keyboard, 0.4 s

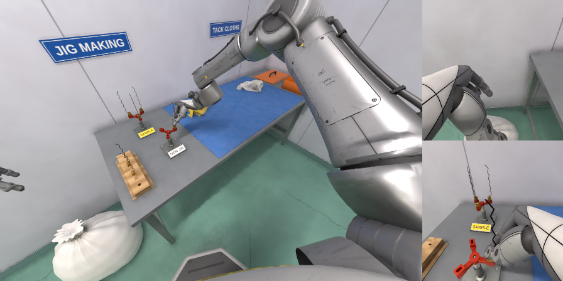R -175 418 536, -51 76 -40, -61 1 79, 0, tips 18 46 134, 18 53 135, 7 48 68, -11 46 60. L -594 390 217, 31 92 26, 84 -13 -53, 49, tips 11 -6 134, 16 -96 136, 7 -47 80, -11 -43 71. Base. Camera 553, 0 71 70, 100 0 0

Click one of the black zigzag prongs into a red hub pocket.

R> r2 thumb -8 -47 20 index -10 48 24 middle 0 -1 7 ring 0 -1 7 L> x1
